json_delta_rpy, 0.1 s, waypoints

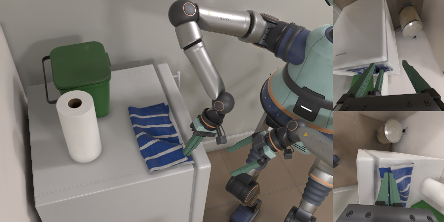R 419 -247 47, 37 -25 -89, 74 -50 45, 2. L 358 -108 54, 48 -57 -67, 76 65 -1, 80. Camera 1081 198 1113, -53 -42 -74, -64 77 1

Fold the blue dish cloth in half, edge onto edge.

{"right": {"position": {"x": -3.0, "y": 3.4, "z": -14.7}, "rotation": {"roll": -0.6, "pitch": -1.4, "yaw": 0.1}, "grip": 0.27}, "left": {"position": {"x": -2.7, "y": 55.4, "z": 8.6}, "rotation": {"roll": 1.2, "pitch": 1.0, "yaw": 0.0}}}
